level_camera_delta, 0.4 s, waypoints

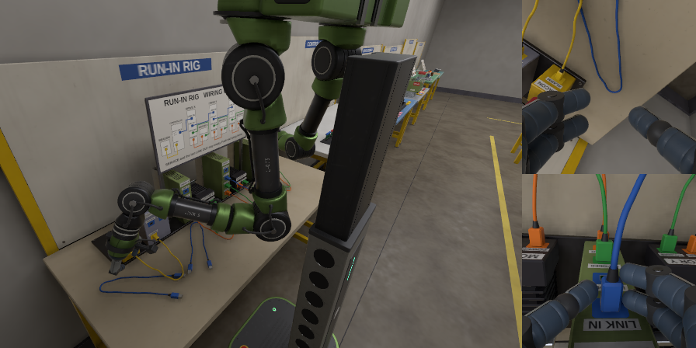R 23 646 1363, -12 99 -2, -45 -8 -89, 17, tips 0 -17 145, 12 17 146, -12 17 146. L -362 600 518, -28 91 31, -19 27 -94, 30, tips 0 24 145, 12 -23 146, -12 -23 147. Base. Camera 843, 2 50 87, 100 -5 0

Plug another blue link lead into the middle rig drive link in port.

R500500500500500500509t500495500i500505500m500504500 L500500500500500500499t500499500i500500500m500501500 B500500500
